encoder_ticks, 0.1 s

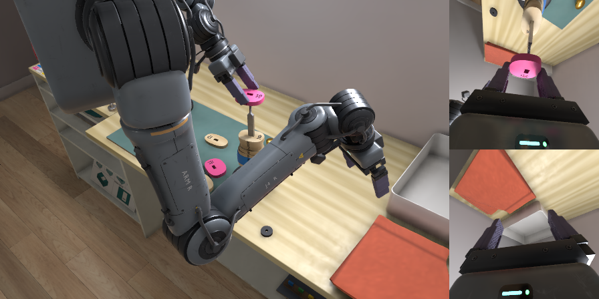R joints -2 6 -15 113 29 -90 -12, 469 -215 287, 34 0 -94, 0 100 0, 94. L joints 51 66 -87 138 -35 -40 84, 339 133 344, 39 -42 -82, 73 68 0, 57. Torso joints 747. Base. Camera -22 -716 948, 24 72 -65, 93 -37 -7
2030,2121,1879,3332,2375,1018,1907,94,2631,2795,1056,3621,1652,1593,3007,57,747,0,0,2048

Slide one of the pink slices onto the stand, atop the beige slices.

2030,2122,1879,3333,2375,1018,1907,94,2617,2793,1051,3610,1675,1592,2984,47,747,0,0,2048
